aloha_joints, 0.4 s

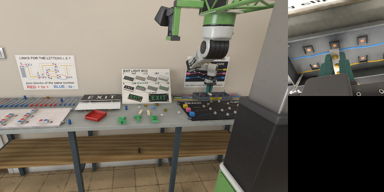R joints 3 66 79 48 -65 -82 -50, 850 -325 57, -1 0 -100, -1 -100 0, 17. Torso joints 549. Base. Camera -453 454 537, 93 -12 -36, -12 -99 2
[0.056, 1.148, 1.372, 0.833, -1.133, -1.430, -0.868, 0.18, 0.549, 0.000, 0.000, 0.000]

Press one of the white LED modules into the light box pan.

[0.066, 1.135, 1.370, 0.810, -1.123, -1.411, -0.857, 0.00, 0.549, 0.000, 0.000, 0.000]
